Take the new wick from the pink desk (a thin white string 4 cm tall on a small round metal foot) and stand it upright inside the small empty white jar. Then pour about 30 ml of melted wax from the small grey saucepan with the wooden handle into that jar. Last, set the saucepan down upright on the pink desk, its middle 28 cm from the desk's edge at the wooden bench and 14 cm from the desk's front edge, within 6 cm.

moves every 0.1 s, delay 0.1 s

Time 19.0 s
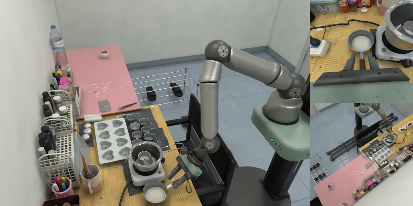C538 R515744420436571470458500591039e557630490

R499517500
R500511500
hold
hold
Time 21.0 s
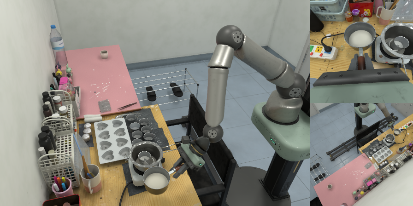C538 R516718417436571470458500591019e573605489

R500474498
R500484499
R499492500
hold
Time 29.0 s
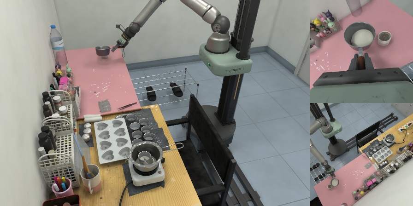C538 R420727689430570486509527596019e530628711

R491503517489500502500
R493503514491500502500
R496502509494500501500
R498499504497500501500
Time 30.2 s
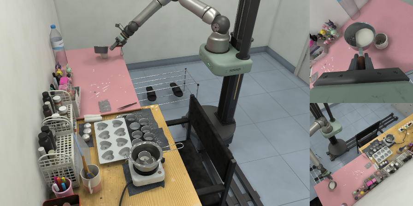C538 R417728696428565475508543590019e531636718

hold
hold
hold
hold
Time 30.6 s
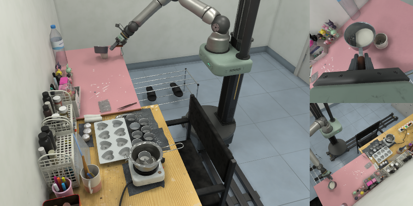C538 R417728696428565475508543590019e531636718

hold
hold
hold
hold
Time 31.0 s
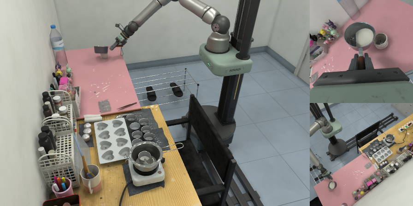C538 R417728696428565475508543590019e531636718

hold
hold
hold
hold
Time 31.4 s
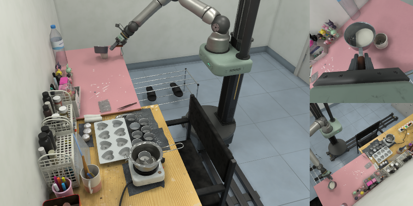C538 R417728696428565475508543590019e531636718

R500500503496500501500
R500500506492501502500
R500499508491501502500
R500498505491500502500
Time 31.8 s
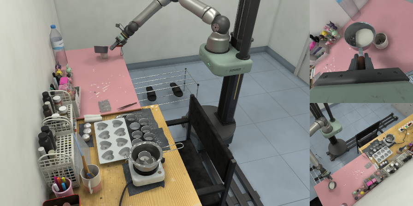C538 R417729698427562471508550586019e533640723

R500498503491500501500
R501499502491500501500
R500500501493500501500
R500501501494500501500
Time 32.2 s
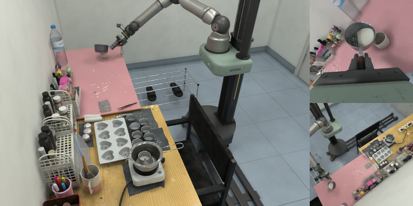C538 R417728699427557463507561579019e535645726

R500500500494500502500
R500499501494500502500
R500500501494500501500
R500499500495500501500
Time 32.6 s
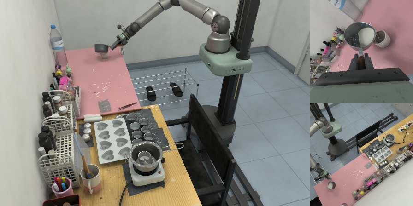C538 R417728699426553458506567574019e536648728

R500500501495500501500
R500500502494500501500
R500500501494500501500
R501499502495500501500
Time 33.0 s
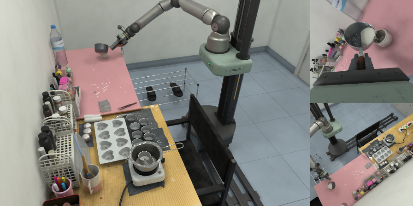C538 R417729699426549454506573568019e536651730

R500500501495500501500
R500500501495500501500
R500499500496500501500
hold
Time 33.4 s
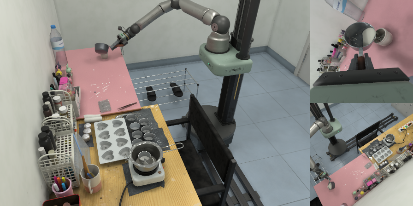C538 R417729700426544450505579562018e537655731

hold
hold
hold
hold
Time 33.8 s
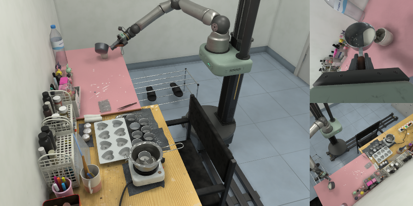C538 R417728700425544450505579561018e537655731

hold
R500499500501500500500
R500499501506500500500
R500498500511500499500
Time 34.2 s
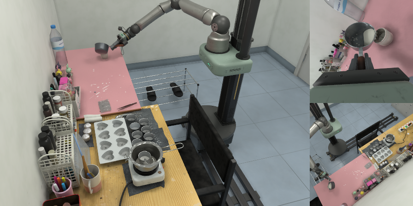C538 R417728700426545451506578562018e537653731

R500497499513500499500
R500497498514500499500
R500499499514500499500
R500500498513500500500
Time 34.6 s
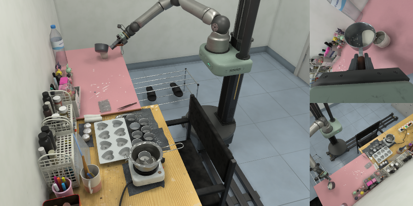C538 R417728700427555461507564577018e535644726

R500501499513500500500
R500501500513500499500
R500501498511500499500
R500501499508500500500
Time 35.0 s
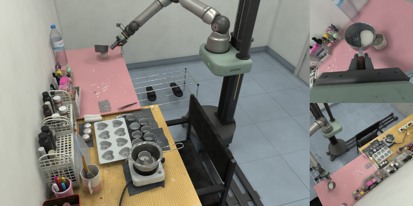C538 R417728699427563472508547588018e532638721

R500501500
hold
R500500500500500500500
R500499500
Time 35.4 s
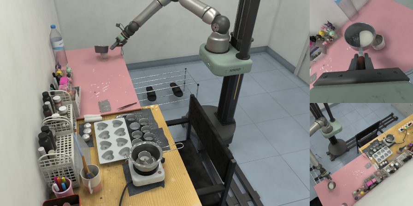C538 R417729699428565476508543590018e532637720

hold
hold
hold
hold
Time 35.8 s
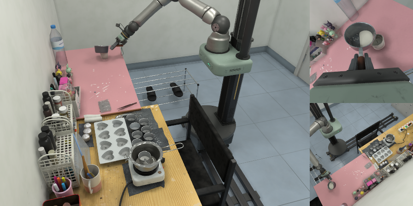C538 R417729699428565476508543590018e532637719

hold
hold
hold
hold
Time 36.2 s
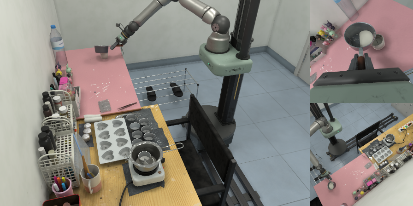C538 R417729699428565476508543590018e532637719

hold
hold
hold
hold
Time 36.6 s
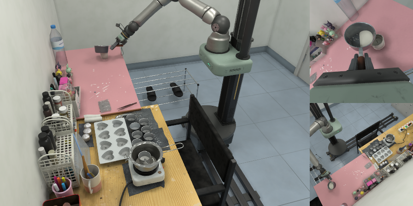C538 R417729699428565476508543590018e532637719

hold
hold
hold
hold
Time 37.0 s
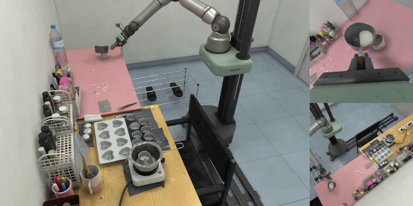C538 R417729699428565476508543590018e532637719

hold
hold
hold
hold
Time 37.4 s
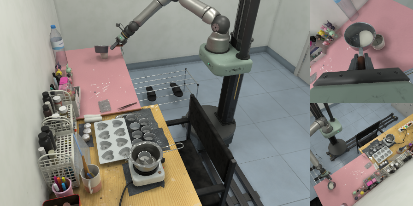C538 R417729699428565476508543590018e532637719

hold
hold
hold
hold
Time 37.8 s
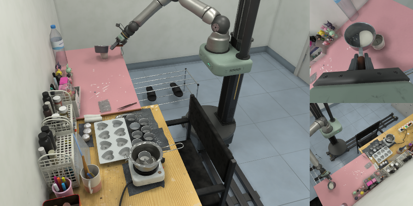C538 R417729699428565476508543590018e532637719

hold
hold
hold
hold
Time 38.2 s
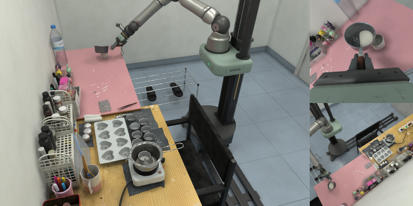C538 R417729699428565476508543590018e532637719

hold
hold
hold
hold
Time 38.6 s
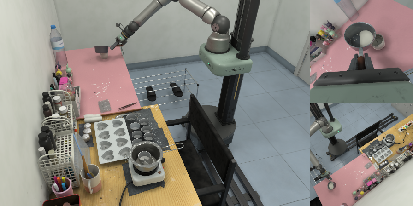C538 R417729699428565476508543590018e532637719

hold
hold
hold
hold
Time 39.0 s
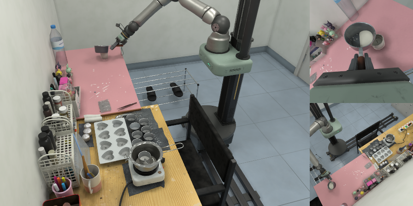C538 R417729699428565476508543590018e532637719

hold
hold
hold
hold
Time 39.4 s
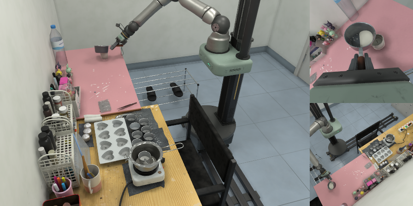C538 R417729699428565476508543590018e532637719

hold
hold
hold
hold
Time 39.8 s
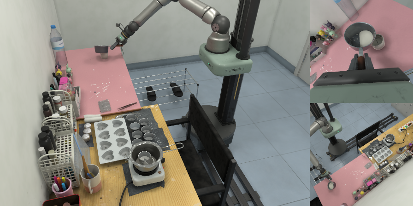C538 R417729699428565476508543590018e532637719

R501499498502499501500
R502499494504498501500
R503499489508496500500
R504499485512495500500
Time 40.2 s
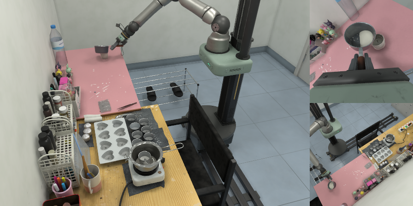C538 R417729697428566477506539592018e531635718

R506498480515494501500
R507498478517493501500
R507499474517491501500
R508500468515490501500
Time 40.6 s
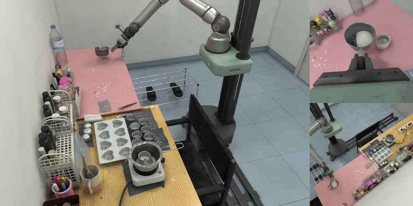C538 R420729690430569485498519598018e529629712

R509502459512488501500
R510503449508485501500e492495482
R511505445503484501500e493501488
R511506443500483501500e493506493
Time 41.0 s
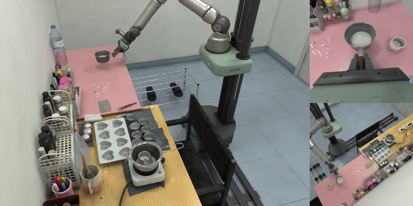C538 R424730669432571483476500597018e525625701

R511506443500484500500e492509493
R511506443500484500500e491509491
R511506443499484500500
R511507445499484501500
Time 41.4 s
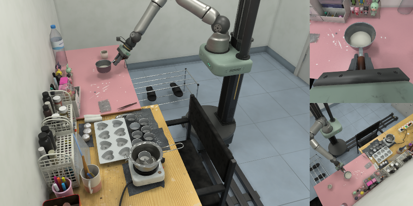C538 R429733644438571467453500588018e521629696

R510510450500485501500
R509516459500488500500
R505522476499493500500
R502525492
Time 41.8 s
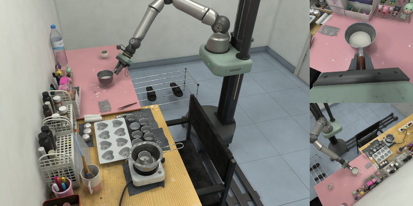C538 R433739623446571455436500577018e516636691

R500520500
R500512501
R500505501
hold
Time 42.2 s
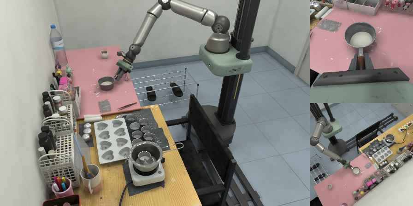C538 R433746623446571454435501576018e514643693

hold
R500500500500500500522
hold
hold
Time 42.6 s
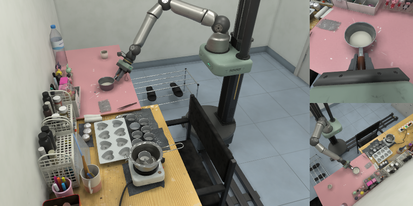C538 R433746623446571454435501576040e514643693

hold
R500500500501500500504
R501498501
R503494503500500500513
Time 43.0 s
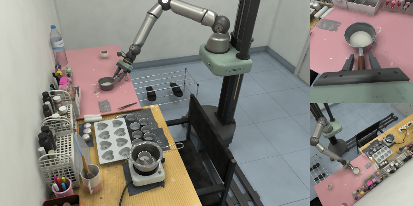C538 R433746623446571454435500576044e514642693

R507485507
R511476509500500500527
R513467510
R514460512500500500519
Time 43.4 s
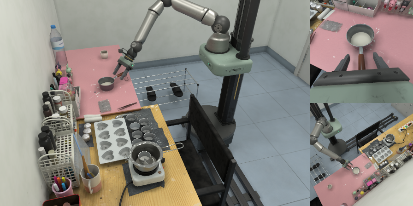C538 R437738626446571455436500576084e519632696

R514459512
R511463510500500499507
R507473506
R505483503
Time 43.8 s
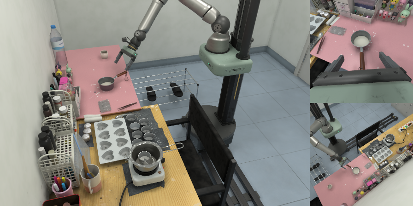C538 R442721631446571455436500577110e528618697

R503491502
hold
hold
hold
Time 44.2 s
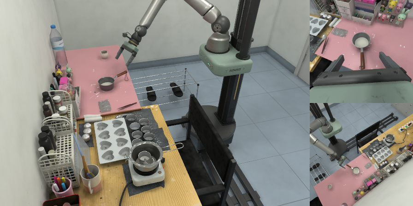C538 R443718631447571455436501577110e529615697

hold
hold
hold
hold
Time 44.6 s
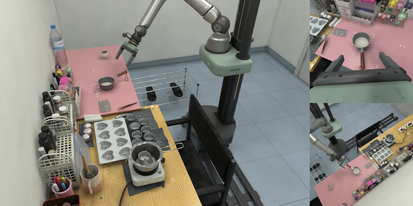C538 R443718631447571455436501576110e529616697

hold
hold
hold
hold
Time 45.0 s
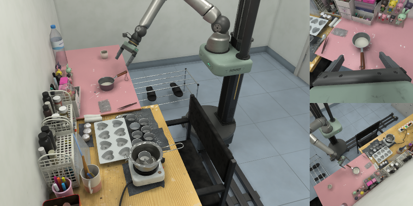C538 R443718631447571455436501576110e529616697

hold
hold
hold
hold
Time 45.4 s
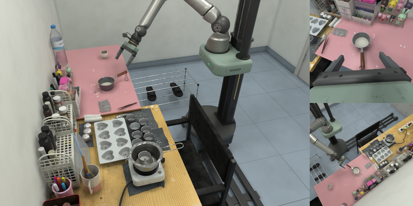C538 R443718631447571455436501576110e529616697

hold
hold
hold
hold
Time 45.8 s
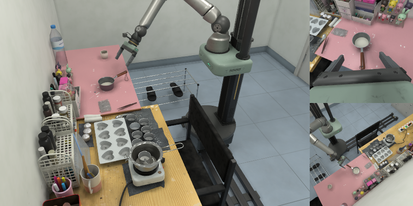C538 R443718631447571455436501576110e529616697

hold
hold
hold
hold
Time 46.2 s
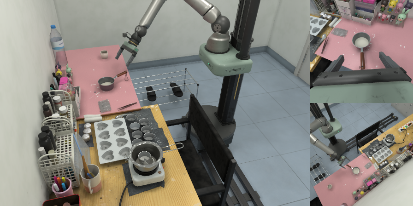C538 R443718631447571455436501576110e529616697

hold
hold
hold
hold
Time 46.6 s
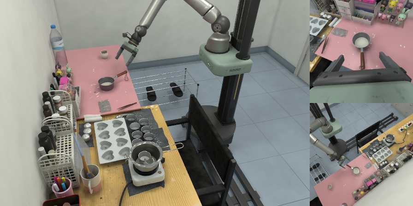C538 R443718631447571455436501576110e529616697

hold
hold
hold
hold
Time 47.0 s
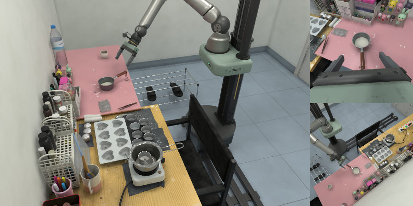C538 R443718631447571455436501576110e529616697

hold
hold
hold
hold
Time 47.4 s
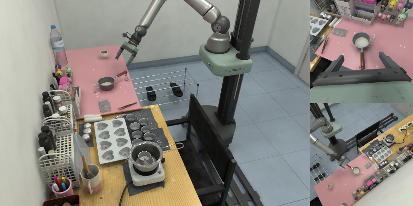C538 R443718631447571455436501576110e529616697

done
